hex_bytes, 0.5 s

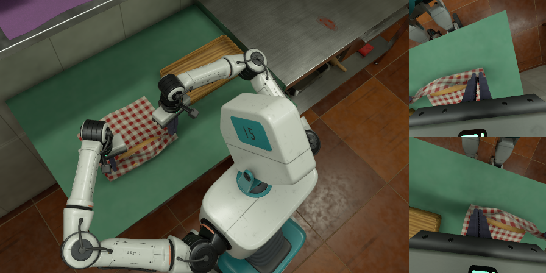R -32 1129 598, 1 100 -2, -68 -1 -74, 2. L -228 1128 447, 1 100 0, -89 1 -46, 8. Base. Camera 1235, 7 89 45, 100 -7 0

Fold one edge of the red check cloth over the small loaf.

58078AB00800800800FFF580871B01800800800F1B800800800
